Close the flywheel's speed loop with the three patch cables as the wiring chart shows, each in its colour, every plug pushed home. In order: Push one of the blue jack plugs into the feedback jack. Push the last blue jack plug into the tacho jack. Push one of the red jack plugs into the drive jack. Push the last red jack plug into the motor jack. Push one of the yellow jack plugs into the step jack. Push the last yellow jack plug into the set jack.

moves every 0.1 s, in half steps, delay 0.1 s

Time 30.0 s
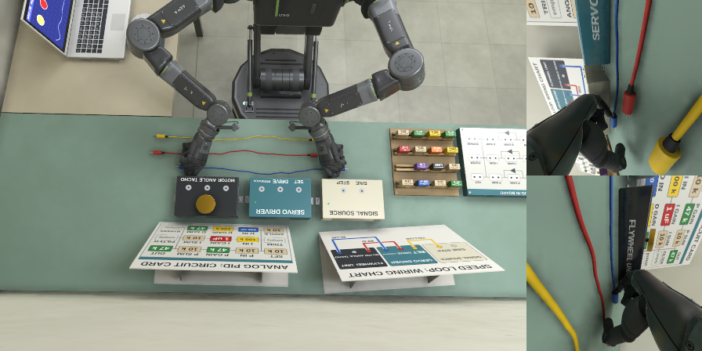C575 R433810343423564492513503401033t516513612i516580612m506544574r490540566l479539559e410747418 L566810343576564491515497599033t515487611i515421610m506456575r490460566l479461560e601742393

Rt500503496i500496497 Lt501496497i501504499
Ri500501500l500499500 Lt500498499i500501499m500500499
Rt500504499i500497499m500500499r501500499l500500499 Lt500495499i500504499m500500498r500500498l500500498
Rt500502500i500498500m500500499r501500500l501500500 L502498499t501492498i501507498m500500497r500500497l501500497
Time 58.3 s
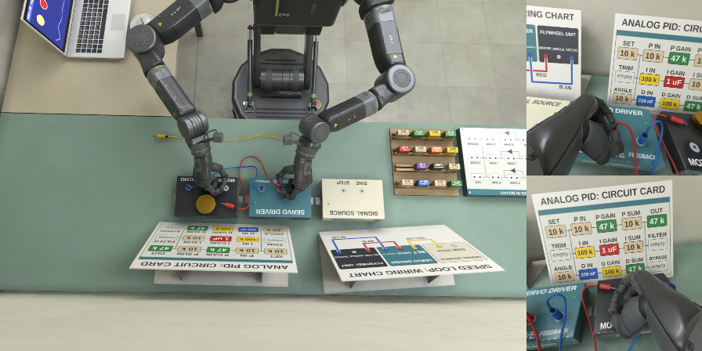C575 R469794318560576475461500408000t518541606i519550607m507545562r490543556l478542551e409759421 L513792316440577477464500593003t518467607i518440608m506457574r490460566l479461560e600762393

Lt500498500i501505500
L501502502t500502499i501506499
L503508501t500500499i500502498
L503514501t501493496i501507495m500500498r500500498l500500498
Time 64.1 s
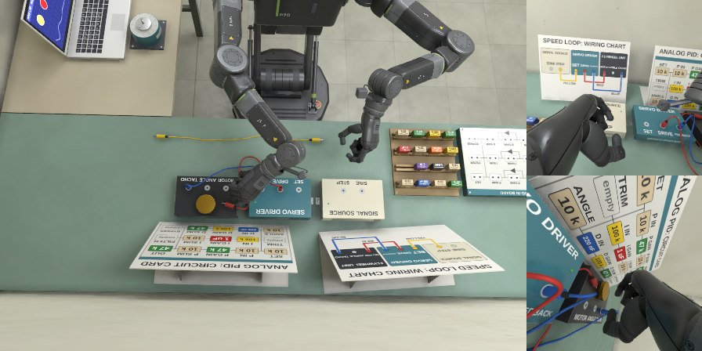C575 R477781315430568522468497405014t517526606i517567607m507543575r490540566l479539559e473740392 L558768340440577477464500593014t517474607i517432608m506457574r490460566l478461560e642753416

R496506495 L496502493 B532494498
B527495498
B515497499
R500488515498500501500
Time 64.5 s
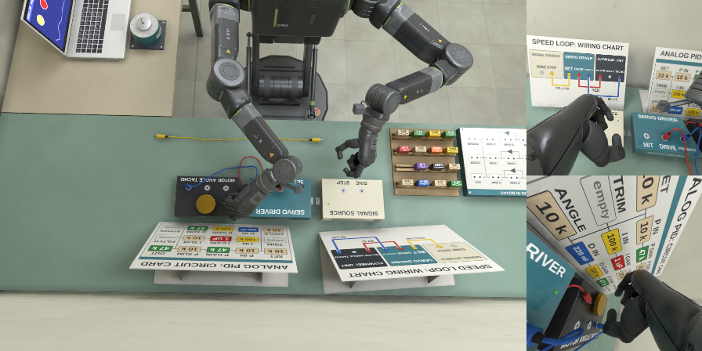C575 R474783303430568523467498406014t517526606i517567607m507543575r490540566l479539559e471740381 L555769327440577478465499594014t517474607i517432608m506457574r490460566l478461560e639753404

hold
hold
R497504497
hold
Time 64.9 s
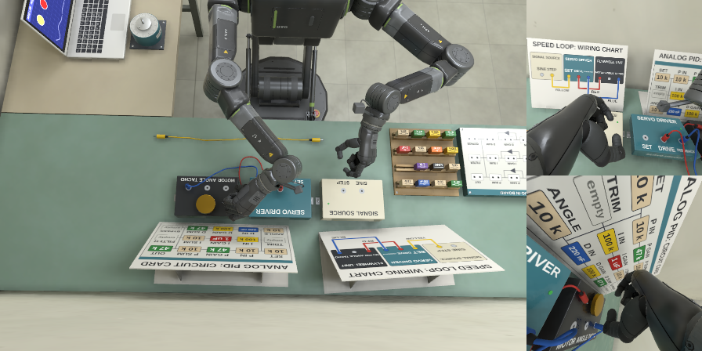C575 R474780304430568522467497406014t517526606i517567607m507543575r490540566l479539559e469739380 L556767329440576477465501594014t517474607i517432608m506457574r490460566l478461560e640753404

hold
hold
hold
hold
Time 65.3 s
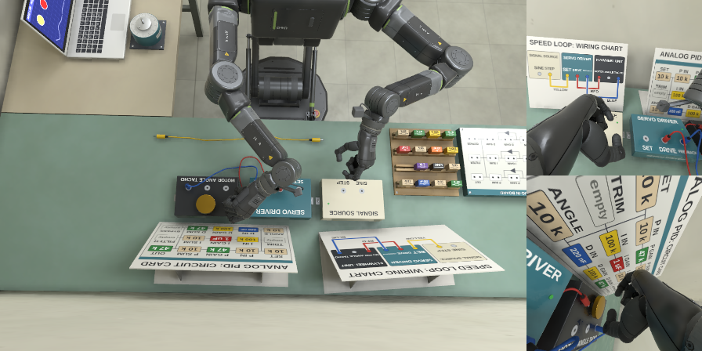C575 R474782303430568522467497406014t517526606i517567607m507543575r490540566l479539559e470740380 L555768327440577478465500594014t517474607i517432608m506457574r490460566l478461560e639753404

hold
R498518501501502504500
R499536503502502508500
R501548502503504510500
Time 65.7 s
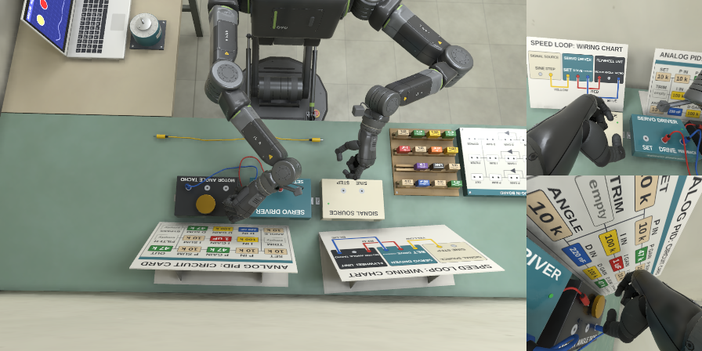C575 R474782303430568523467497406014t517526606i517567607m507543575r490540566l479539559e471741380 L555768327440577477465500594014t517474607i517432608m506457574r490460566l478461560e639753404

R499544503501504510500
R499532503
R497516503
R497502503500500500500e502514499
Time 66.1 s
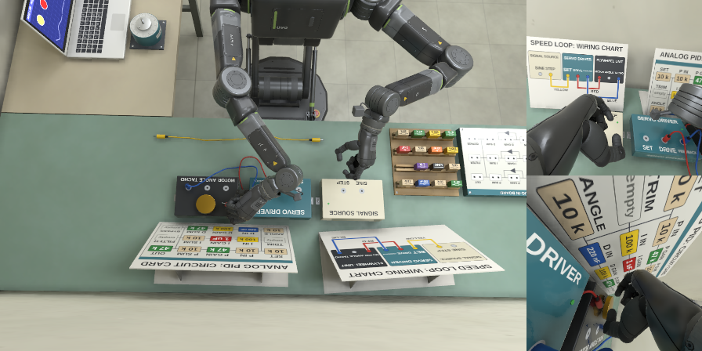C575 R474790303427563525465497406014t517526606i517567607m507543575r490540566l479539559e476747380 L555768327440577477465500594014t517474607i517432608m506457574r490460566l478461560e639753404

hold
hold
hold
hold
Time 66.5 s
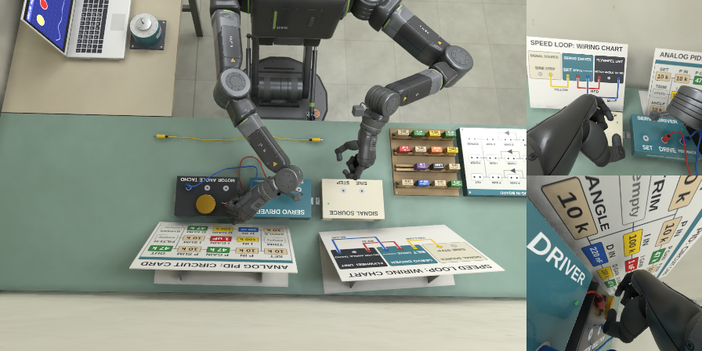C575 R474792303426563525465497406014t517526606i517567607m507543575r490540566l479539559e475749380 L555768327440577477465500594014t517474607i517432608m506457574r490460566l478461560e639753404

R499512504
R499524504499498498500e496524499
R499534504e496530501
R497530503t500503500i500498500
R497524503t500505500i500495500
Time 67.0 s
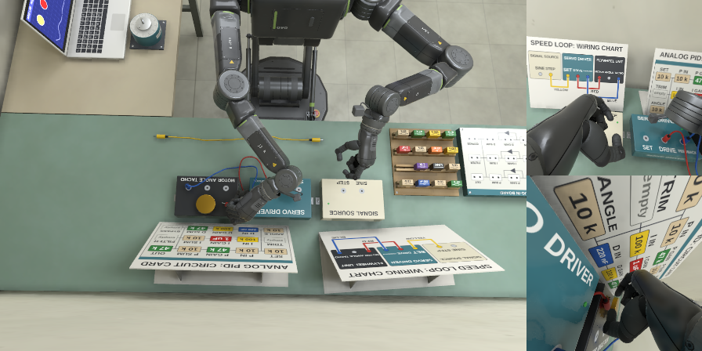C575 R474796303427563525466497406014t517526606i517567607m507543575r490540566l479539559e474752380 L555768327440577477465500594014t517474607i517432608m506457574r490460566l478461560e639753404

R499516503
Ri500495500
Ri500495500
R497500503t501501500i501495500
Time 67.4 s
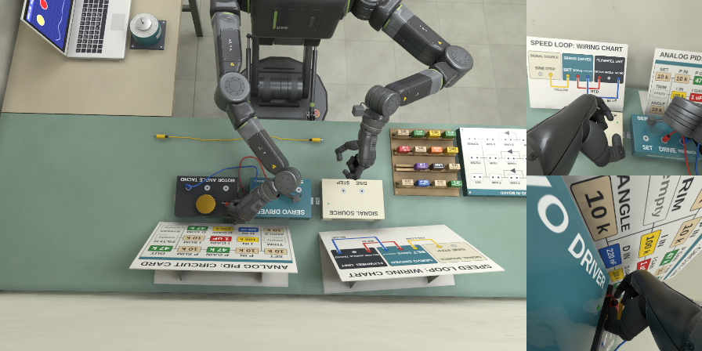C575 R474799303427563525466497406007t517531606i518563608m507543575r490540566l479539559e475754380 L555768328440577477465500594014t517474607i517432608m506457574r490460566l478461560e639753404

Rt501502500i501495500
Rt501503500i501495500
Rt501504500i500498500
Rt501502499i500498499m500500499r500500499
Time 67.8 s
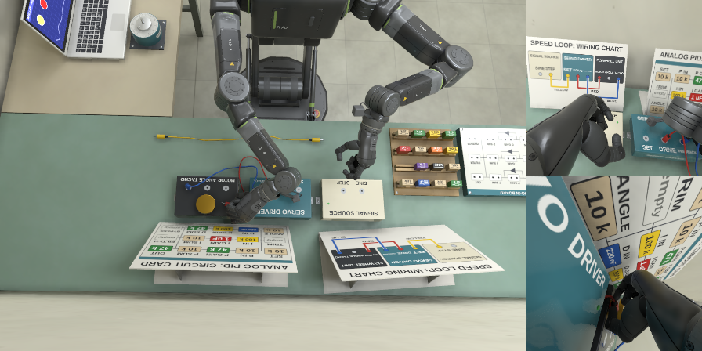C575 R474799303427563525466497406004t517532606i519558608m507543575r490540566l479539559e475754380 L555768328440577477465500594014t517474607i517432608m506457574r490460566l478461560e639753404

Rt501505497i501494496m500500497r500500497l500500498
Rt502508496i502491495l501500497
R497494503499500496500m500500497r500500497
R496484506494500489500t501509496i502490495m500500497r500500497l501501497
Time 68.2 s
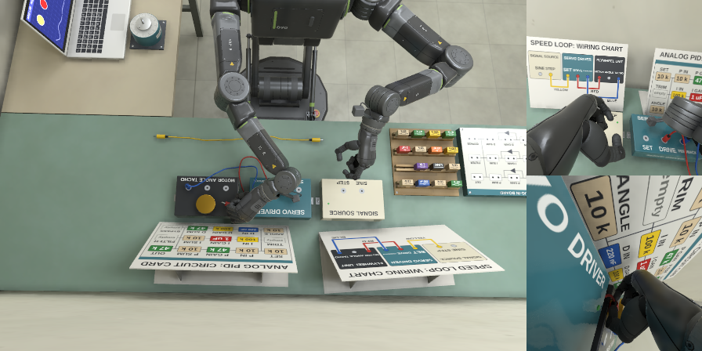C575 R474799303427563525466497406002t517534606i519558608m507544572r490540564l479539558e475754380 L555768327440577477465500594014t517474607i517432608m506457574r490460566l478461560e639753403

R494474508491500478500m500500497r500500497
R492470513488500470500t500506497i500493496m500500497r500500497l500500498
R493472517486500463500t500503498i500495497m500500497r500500497l500500498
R492474520485500461500m500500497l500500498
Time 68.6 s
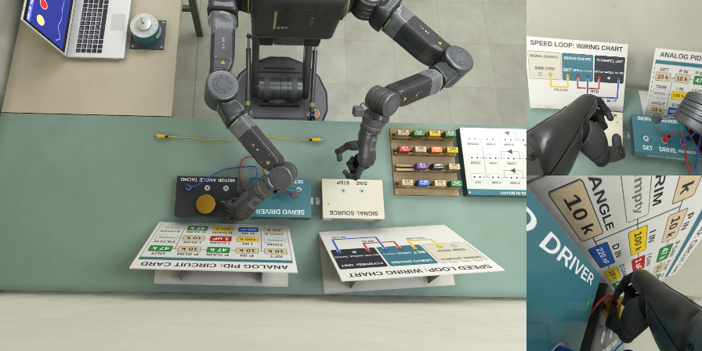C575 R474796304435573521465496406002t517534606i519558608m507544569r490540560l479540555e465750379 L555768327440577477465500594014t517474607i517432608m506457574r490460566l478461560e639753403

R492476520485500459500t500504498i501494497m500500497r500501498l500501498
R490478522485500459500t501505498i502493496m500500497l500501498
R490482522485500459500i501494497r499501498
R491484524485500459500t500503498m500501498r499501499l500501499
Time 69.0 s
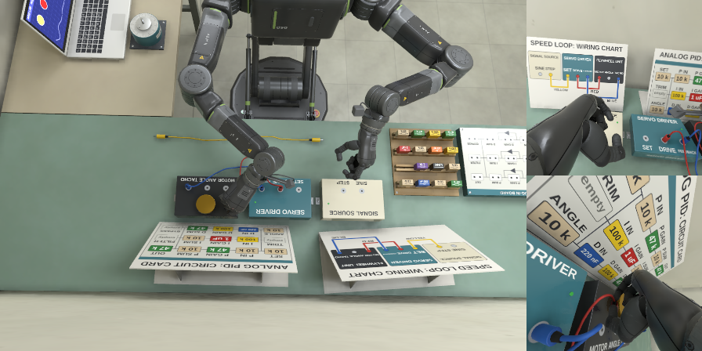C575 R473793307456589512465496406002t517534606i518558608m507544565r491541558l479541552e448748382 L555768327440577477465500594014t517474607i517432608m506457574r490460566l478461560e640753404

R491484524485500459500t500504498
R490486526485500459500t500503498r500502499
R490488526485500459500t500504498
R490490526485500459500t500503498
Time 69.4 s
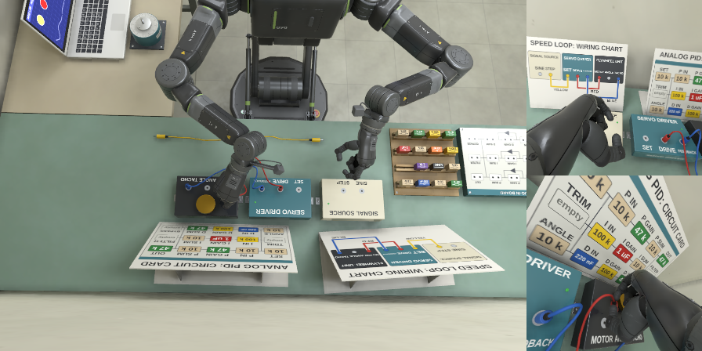C575 R473791310479598504464496407002t517534606i518558608m507545563r490541557l478542551e433750388 L555768327440577477465500594014t517474607i517432608m506457574r490460566l478461560e640753404

R490492526485500459500
R490492526485500459500
R490494526485500459500t500504498
R490496526485500459500t500503499
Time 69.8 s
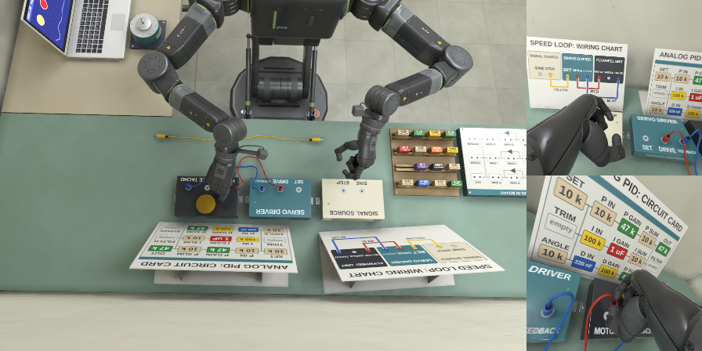C575 R472789315509599492463496407002t518534606i518558608m507545563r490543556l478542551e419755396 L555768327440577477465500594014t517474607i517432608m506457574r490460566l478461560e639753404

R490496526485500459500t500504498
R490498528485500459500e447522559
R490500522485500459500t500503498
R491504511485500461500
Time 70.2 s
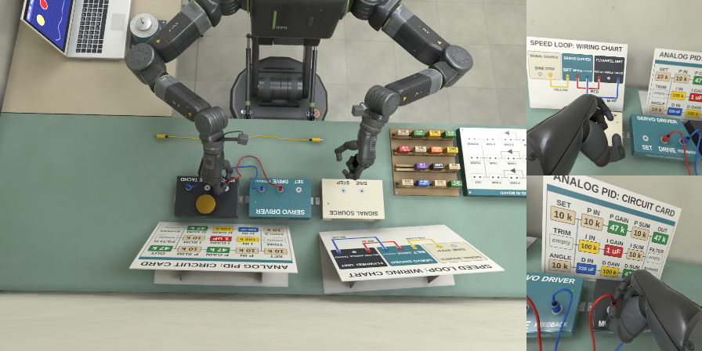C575 R471788320535592482462497408002t517533606i518558608m507545563r490543556l478542551e408761407 L555768327440577477465500594014t517474607i517432608m506457574r490460566l478461560e639753404

R491506497487500464500
R493508483488500470500
R494504481491500480500
R500502485
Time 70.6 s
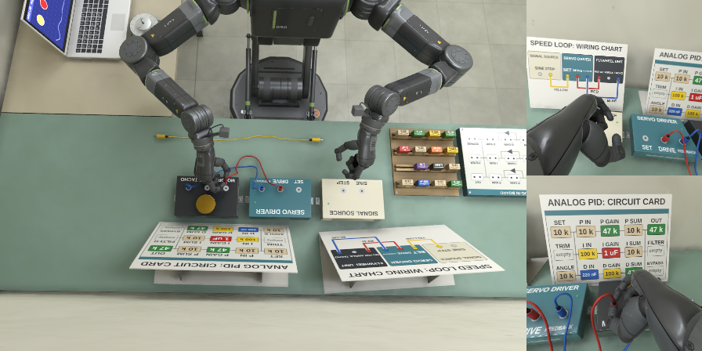C575 R470789320554581475461498408002t517533606i518558608m507545563r490543556l478542551e403765415 L555768328440577477465500594014t517474607i517432608m506457574r490460566l478461560e639753404

hold
hold
hold
hold
hold
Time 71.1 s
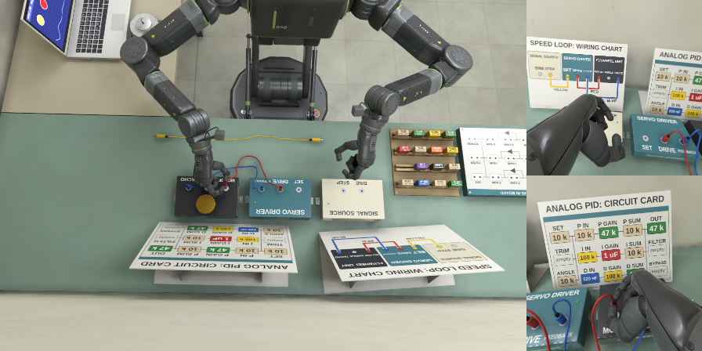C575 R470789317559576473461498408002t517533606i518558608m507545563r490543556l478542551e403766415 L555768327440577477465500594014t517474607i517432608m506457574r490460566l478461560e639753404

R503498501
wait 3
R503496501499500498500
R503496503499500496500
R503500503500500494500
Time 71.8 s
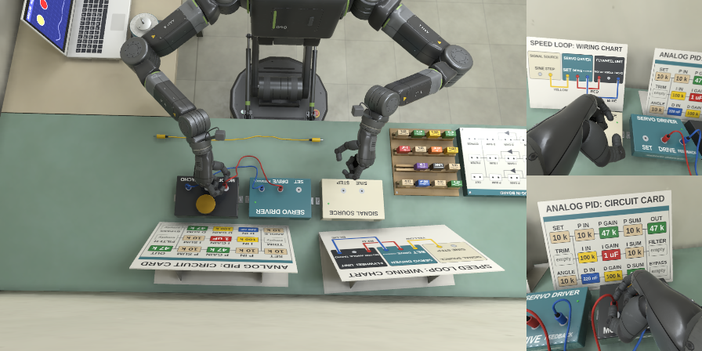C575 R470789317559576473461498408002t517533606i518558608m507545563r490543556l478542551e403766415 L555768327440577477465500594014t517474607i517432608m506457574r490460566l478461560e639753404

R501506504
R501508502
R501510502
R501508502
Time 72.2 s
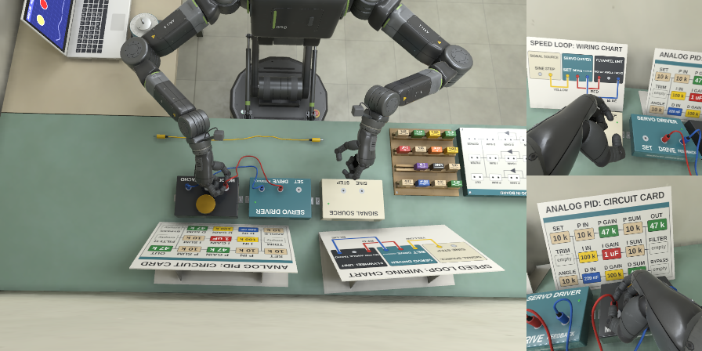C575 R471791317561574473461499408002t517533606i518558608m507545563r490543556l478542551e403767415 L555768327440577477465500594014t517474607i517432608m506457574r490460566l478461560e639753404

R501508502
R501506502
R501508502t499504498i502493496
R501508502t499505498i502492495
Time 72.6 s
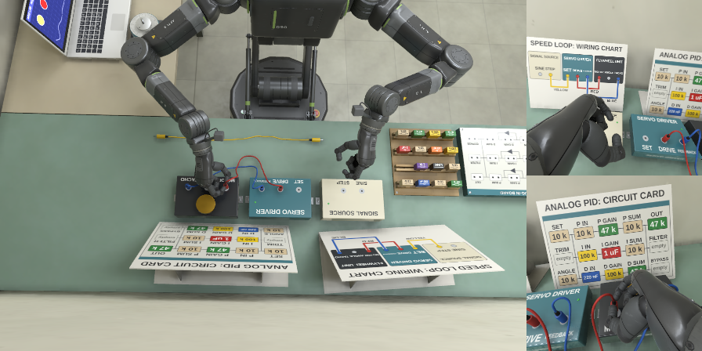C575 R471792317561574473461499408002t518533606i518558608m507545563r490543556l478542551e403768416 L555768328440577477465500594014t517474607i517432608m506457574r490460566l478461560e639753404

Rt499506498
R501498502t499507497i501491495
hold
hold
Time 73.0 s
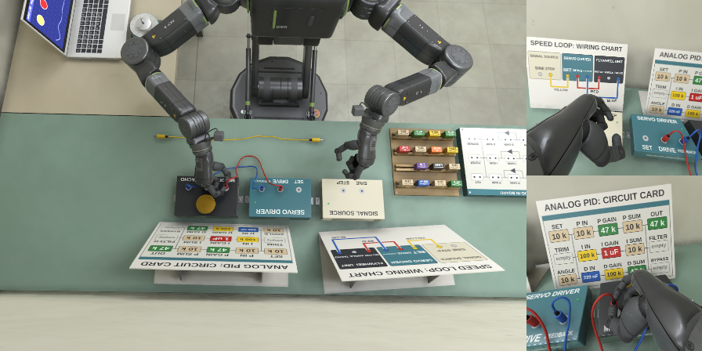C575 R471792317561574473461499408002t518533606i519557608m507545563r490543556l478542551e403768416 L555768328440577477465500594014t517474607i517432608m506457574r490460566l478461560e639753403

hold
hold
R501498502
Rt500510495i503488492
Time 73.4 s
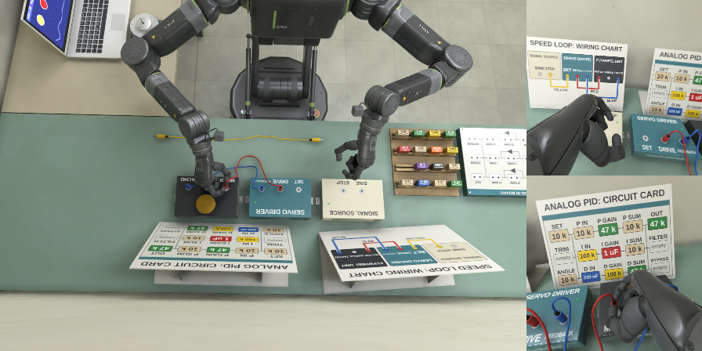C575 R471792317561574473461499408002t517534606i519558608m507545563r490543556l478542551e403768415 L555768327440577477465500594014t517474607i517432608m506457574r490460566l478461560e639753403

hold
R503500501t499509496i502489493
R501504502
R501508502
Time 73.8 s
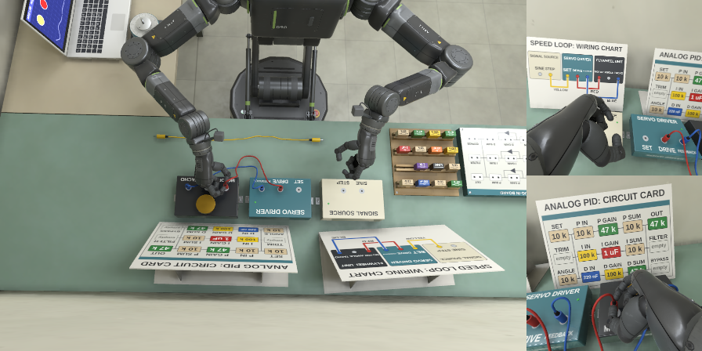C575 R471792317561574473461499408002t517534606i518558608m507545563r490543556l478542551e403768415 L555768327440577477465500594014t517474607i517432608m506457574r490460566l478461560e639753404

R499512503t500511495i503487492
R501516502t500513494i503486491
R501520502t501515492i504484489
R500498500500500500500t501517491i504482488
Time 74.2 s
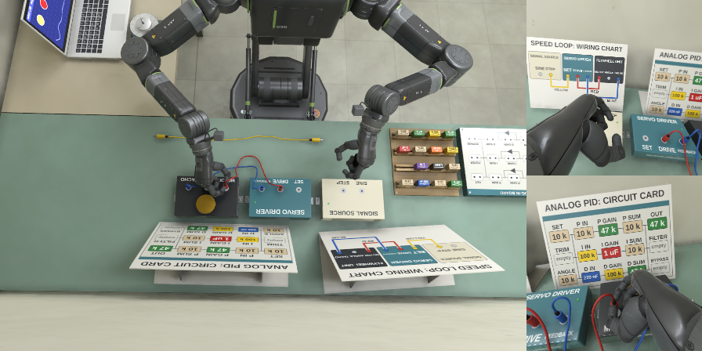C575 R471792317561574473461498408002t517534606i518558608m507545563r490543556l478542551e403768416 L555768328440577477465500594014t517474607i517432608m506457574r490460566l478461560e639753404

Rt501518490i504482488
R503490501
R503494503500500500500i504482487
hold
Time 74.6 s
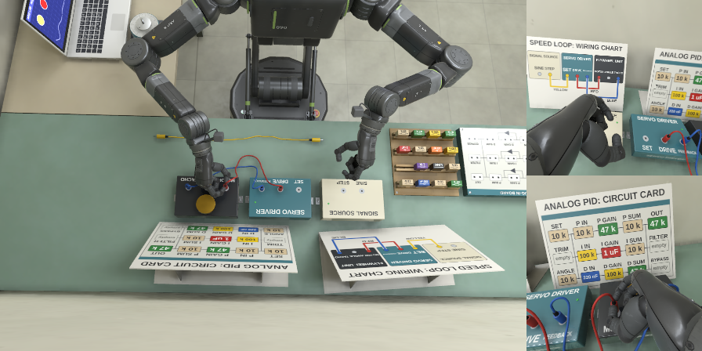C575 R471792317561574473461499408002t517534606i518557608m507545563r490543556l478542551e403768416 L555768327440577478465500594014t517474607i517432608m506457574r490460566l478461560e639753403

R501496502
Rt501515492i503484489m500501499l500500499
Rt501510495i502487492r500501499l500501499
Rt501507497i502490494
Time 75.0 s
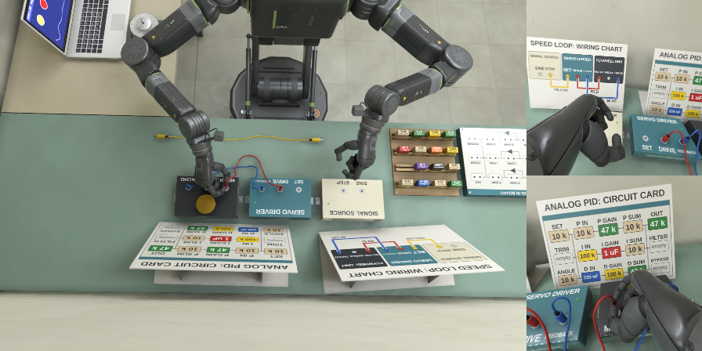C575 R471792317561574473461499408002t516534606i519558608m507545563r490543556l478542551e403768416 L555768328440577477465500594014t517474607i517432608m506457574r490460566l478461560e639753404

R503496503t501506497i500492494
R503492503t501505498i498493495
R503490503t501504498i499493495l500499500
R501490502
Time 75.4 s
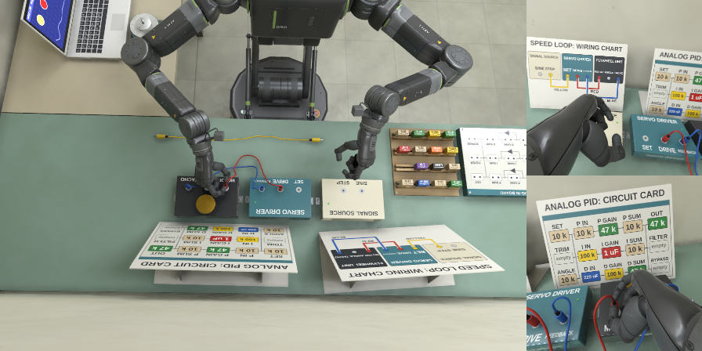C575 R471792317561574473461499408002t516534606i519558608m507546562r490544555l478543550e403768416 L555768327440577477465500594014t517474607i517432608m506457574r490460566l478461560e639753404

hold
Rt501503498i502493496
hold
Ri501494496
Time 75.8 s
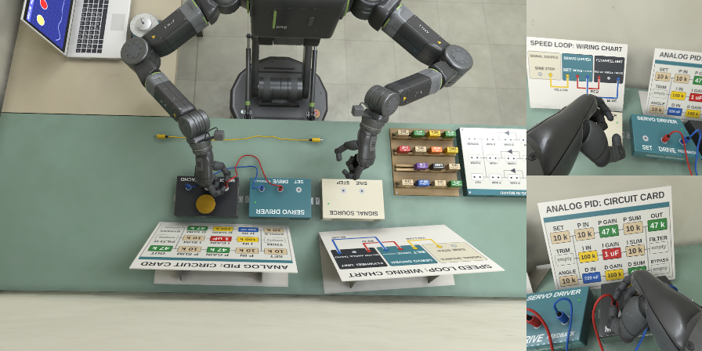C575 R471791317561574473461499408003t516534607i518558608m507546562r490544555l478542550e403768415 L555768327440577477465500594014t517474607i517432608m506457574r490460566l478461560e639753404

Rt500503499m500499501r500499500l501500501
R501496502
Rr500499501
hold
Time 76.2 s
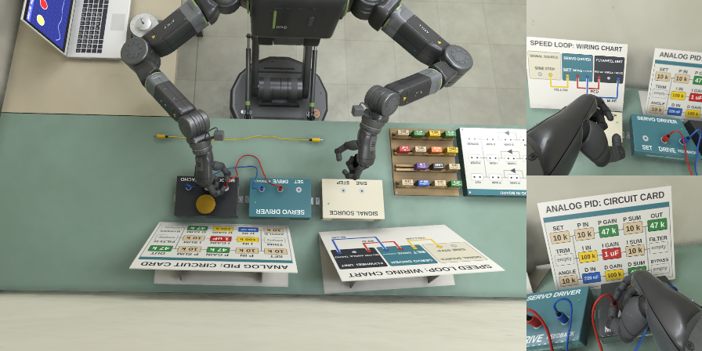C575 R471791317561574473461499408003t517533607i518557608m507545563r490543556l478542551e403768415 L555768327440577477465500594014t517474607i517432608m506457574r490460566l478461560e639753404

R501498502
R501498502499500498500
R501498502498500494500
R501500502
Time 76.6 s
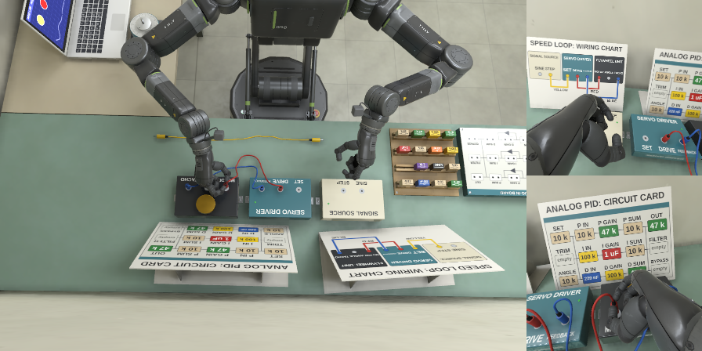C575 R471791317562574473461499408003t517533607i518557607m507545563r490543556l478542551e403768415 L555768327440577477465500594014t517474607i517432608m506457574r490460566l478461560e639753404

R501504502
R500506500
R500508500
R501510502
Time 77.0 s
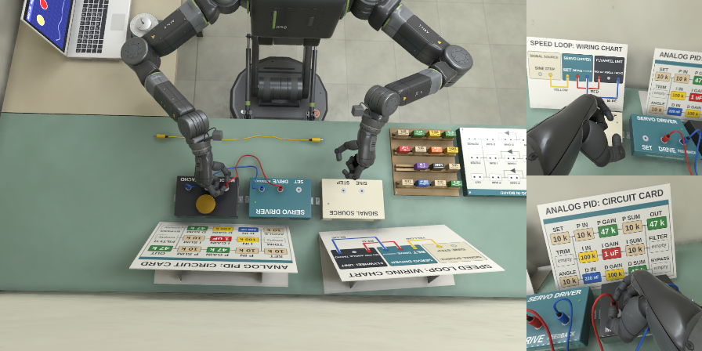C575 R471791317563572472461499408003t517533607i518557607m507545563r490543556l478542551e403768416 L555768328440577477465500594014t517474607i517432608m506457574r490460566l478461560e639753404

R501512504t500505497
R501498502500500500500t500507497i502493497
Rt499507496
hold
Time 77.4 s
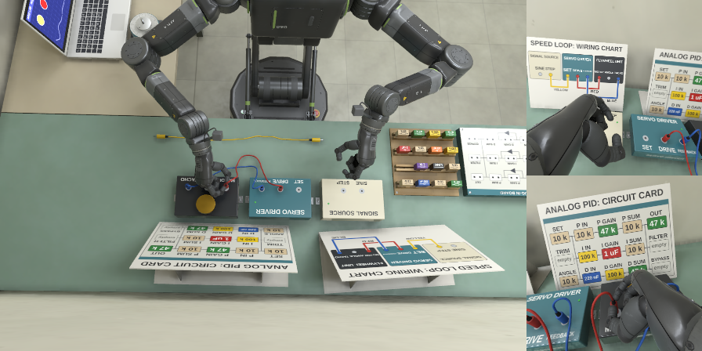C575 R471792317563572472461499408003t518533607i519557607m507545563r490543556l478542551e403769416 L555768328440577477465500594014t517474607i517432608m506457574r490460566l478461560e639753404

Ri500493496r499501499
hold
hold
Rt501505497i501493496
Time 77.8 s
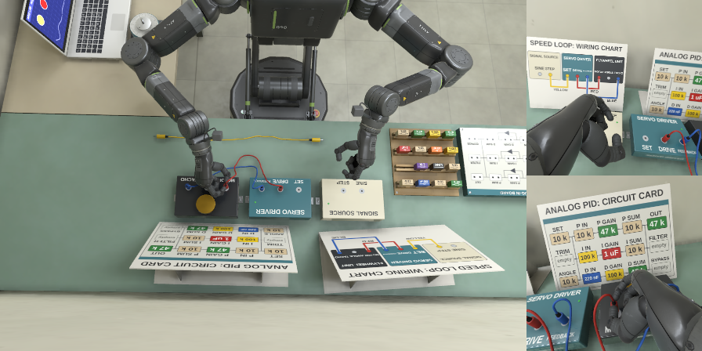C575 R471791317563572472461499408002t516534607i518558608m507545563r490543556l478542551e403769416 L555768327440577477465500594014t517474607i517432608m506457574r490460566l478461560e639753404

Rt501503498i501495497
hold
R501496504497500499500
R500494506495500497500r500499500
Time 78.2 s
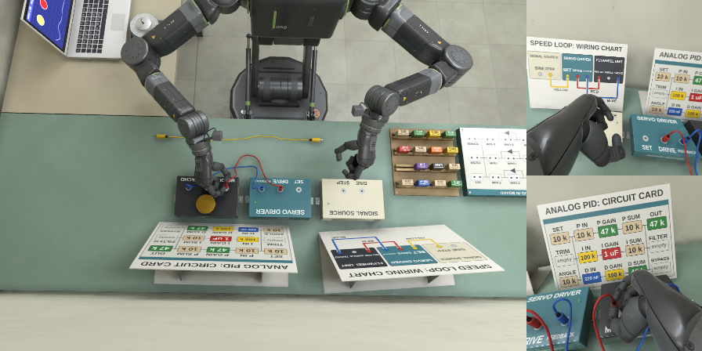C575 R471791317563572472461499408002t516533607i518558608m507545563r489543556l478542551e403769416 L555768327440577477465500594014t517474607i517432608m506457574r490460566l478461560e639753404

R499494503
R499496498
R501500496
R502504499
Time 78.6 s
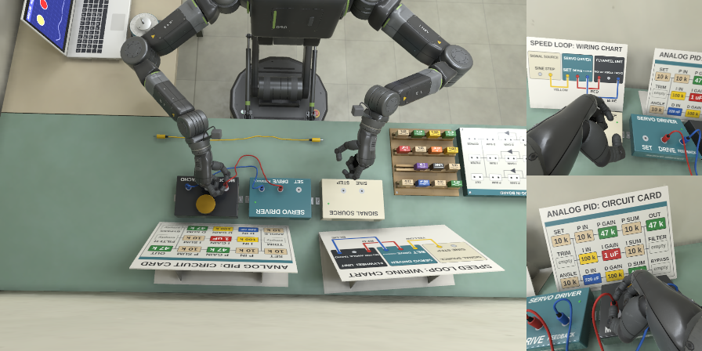C575 R471791317564571471461497408002t517533607i518558608m507545563r490543556l478542551e402769417 L555768328440577477465500594014t517474607i517432608m506457574r490460566l478461560e639753404

R501508502
R501508502
R501506502
R501506502t500505497i501494497
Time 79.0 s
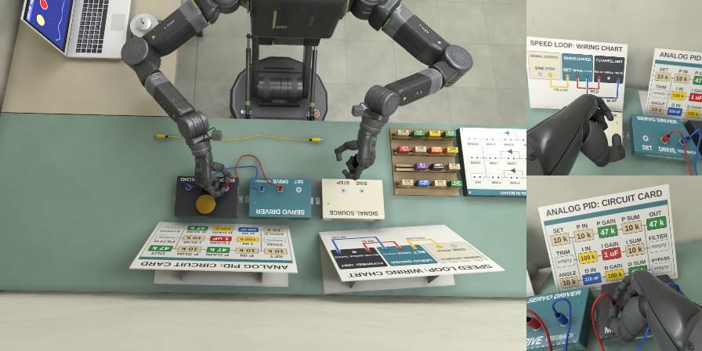C575 R471792317564571470461497408002t517533607i518558607m507545563r490543556l478542551e402770417 L555768328440577477465500594014t517474607i517432608m506457574r490460566l478461560e639753404

Rt500506497i501493497
Rt501507497i502492497r500501500
Rt502508496i502492496
Rt502509495i502491495
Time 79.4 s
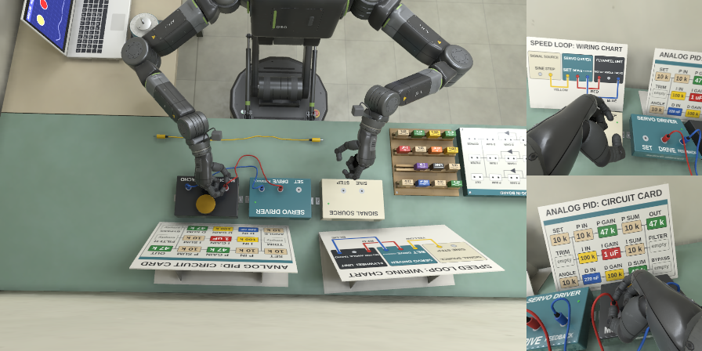C575 R471793317564571470461497408002t517533607i519558608m507545563r490543556l478542551e402770417 L555768328440577477465500594014t517474607i517432608m506457574r490460566l478461560e639753404

Rt501510495i501490495
R501502504t501515492i501486492
Rt502520488i503481488
R499508504t502521487i503481487
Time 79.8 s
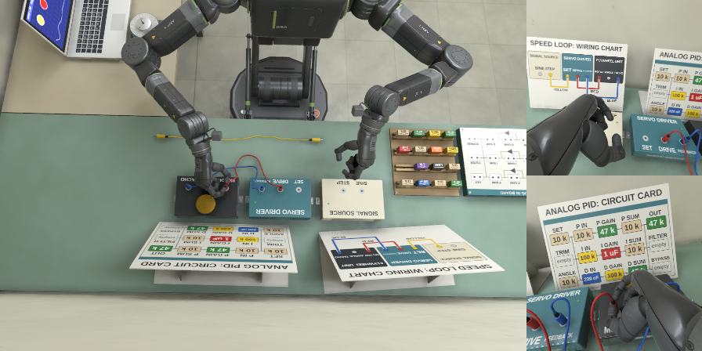C575 R471793317564571470461497408002t518533607i519557608m507545563r490543556l478542551e402770417 L555768327440577477465500594014t517474607i517432608m506457574r490460566l478461560e639753404

R499516503i502480486
R499528504
R499532504t503522486
R499536504
